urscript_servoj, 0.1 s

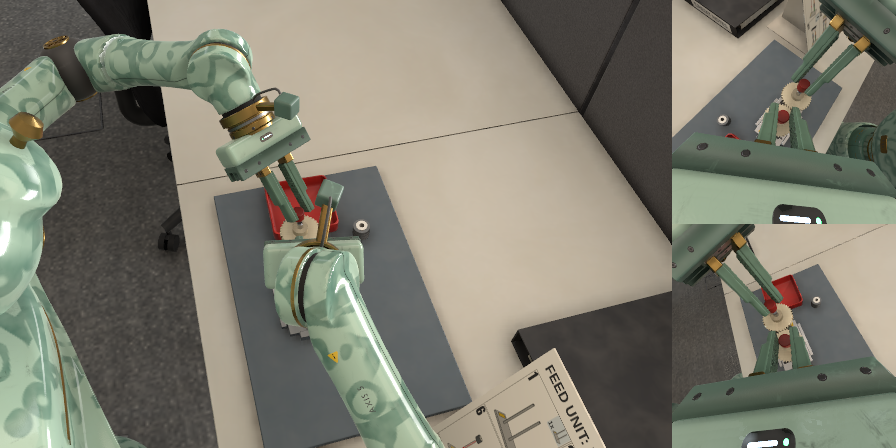R joints 87 31 -56 126 -142 93 -2, 510 1 197, 36 62 -70, 86 -50 0, 17. L joints 92 44 -60 113 -104 81 -42, 528 60 198, 8 -71 -70, -99 -11 -1, 17. Torso joints 151. Camera 264 -371 866, 35 46 -81, 82 -57 3
servoj([1.5133, 0.5343, -0.9800, 2.1994, -2.4778, 1.6251, -0.0322]) # right
rq_move(216) # right
servoj([1.6017, 0.7599, -1.0396, 1.9693, -1.8126, 1.4153, -0.7305]) # left
rq_move(216) # left
set_torso([0.151])

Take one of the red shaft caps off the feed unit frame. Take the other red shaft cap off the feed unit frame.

servoj([1.5191, 0.5801, -0.9420, 2.1786, -2.4135, 1.6182, -0.0869]) # right
rq_move(255) # right
servoj([1.5902, 0.8258, -1.0175, 1.9743, -1.7666, 1.4322, -0.7945]) # left
rq_move(255) # left
